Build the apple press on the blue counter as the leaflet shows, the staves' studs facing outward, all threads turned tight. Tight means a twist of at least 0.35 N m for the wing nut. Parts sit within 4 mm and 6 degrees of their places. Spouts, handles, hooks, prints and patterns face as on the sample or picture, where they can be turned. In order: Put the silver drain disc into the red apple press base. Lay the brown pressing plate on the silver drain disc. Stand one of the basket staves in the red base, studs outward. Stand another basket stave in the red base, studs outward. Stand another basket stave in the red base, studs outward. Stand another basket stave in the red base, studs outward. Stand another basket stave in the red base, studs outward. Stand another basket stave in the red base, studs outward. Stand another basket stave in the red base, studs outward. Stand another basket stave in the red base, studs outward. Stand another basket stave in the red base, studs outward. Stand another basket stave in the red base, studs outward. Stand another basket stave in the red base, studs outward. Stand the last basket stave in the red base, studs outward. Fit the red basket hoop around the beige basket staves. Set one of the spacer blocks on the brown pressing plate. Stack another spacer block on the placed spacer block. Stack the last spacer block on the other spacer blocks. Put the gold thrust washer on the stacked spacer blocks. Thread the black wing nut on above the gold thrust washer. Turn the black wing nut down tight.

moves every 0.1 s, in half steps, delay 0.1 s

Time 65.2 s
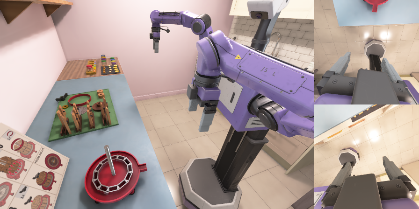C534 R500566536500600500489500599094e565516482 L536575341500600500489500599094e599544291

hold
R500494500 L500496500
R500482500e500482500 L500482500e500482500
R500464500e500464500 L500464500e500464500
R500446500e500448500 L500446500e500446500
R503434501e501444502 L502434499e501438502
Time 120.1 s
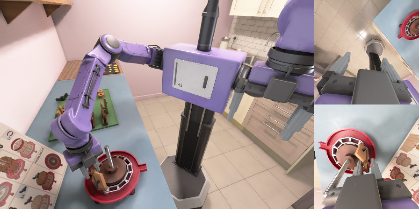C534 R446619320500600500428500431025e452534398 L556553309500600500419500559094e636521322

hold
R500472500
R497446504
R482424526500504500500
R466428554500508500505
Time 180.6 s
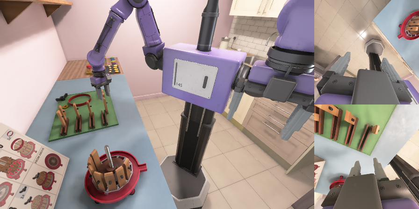C534 R426607428501600499557501582040e479487438 L556553309500600500419500559094e636521322

R455514592503546501500e462518473
R456520589501546502500e454522487
R466530570501540502500e449522499
R476534548501532502500e456520504
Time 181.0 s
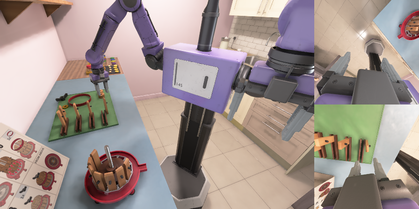C534 R419609443500600499577500564040e473490434 L557553309500600500419500559094e636521322

R490526524
R496514509
R501504502500502500500
hold
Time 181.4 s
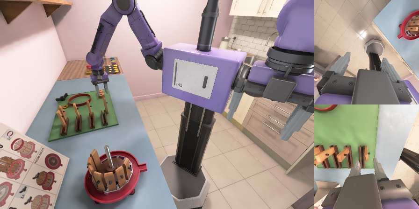C534 R417613447500600500583500556040e467492435 L556553309500600500419500559094e636521322

R500500500
hold
R500512500502502499500
R500534500502504499500
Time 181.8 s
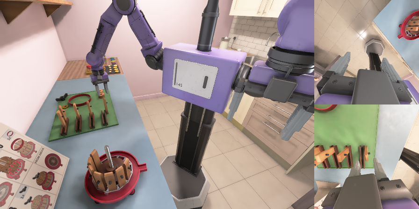C534 R417614447500600500583500555040e467492435 L556553309500600500419500559094e636521322

R500556500
R497568499500504500500
R498566501
R498552501
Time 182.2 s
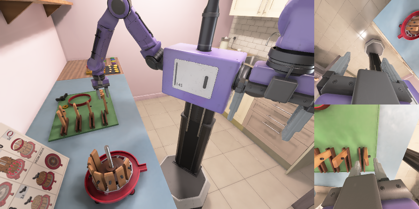C534 R417624447501600500585499553040e459497436 L556553309500600500419500559094e636521322

R500534500500502500487
R502518499
R502508499
hold
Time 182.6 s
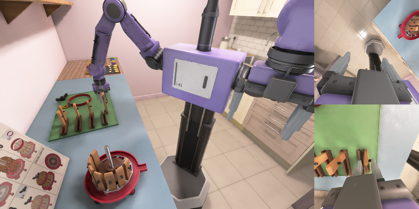C534 R417628447501600500585499553027e455500436 L557553309500600500419500559094e636521322

hold
hold
R500500500500500500473
R500500500
hold
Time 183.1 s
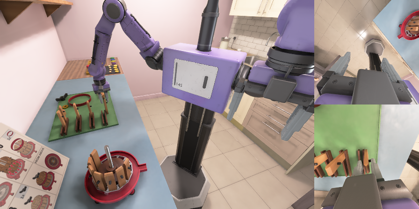C534 R417628447501600500585499553011e455500436 L556553309500600500419500559094e636521322

hold
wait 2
R500472500
R503444496500498500500
R510424476500484500500
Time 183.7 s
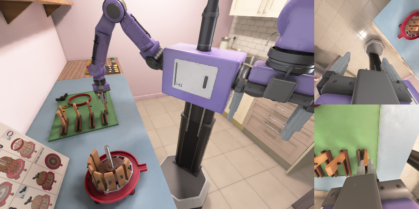C534 R417628447501600500585499553010e456500436 L556553309500600500419500559094e636521322

R518428451500470500500
R524446424500456500500
R528466406500452500500
R530480398499450498500
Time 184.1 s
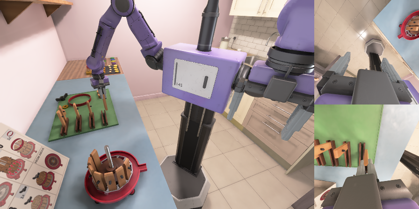C534 R419616441500600500577500564010e467493433 L557553309500600500419500559094e636521322

R531488395499450498500
R531488395499450498500
R531488395500450500500
R531488393498450501500
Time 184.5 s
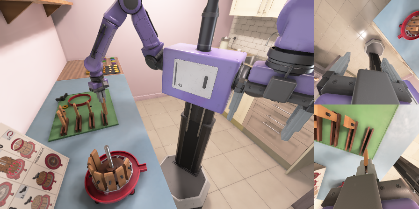C534 R424613424500600501556499583010e474491427 L556553309500600500419500559094e636521322

R531490393498450501500
R531490393497450499500
R531490395499450498500
R531488395499450498500
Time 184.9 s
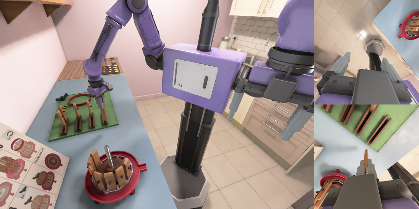C534 R430611404500600501526499596010e479491422 L557553309500600500419500559094e636521322

R530488394499450498500
R530488394497450499500
R530488394497450499500
R531490395498450501500
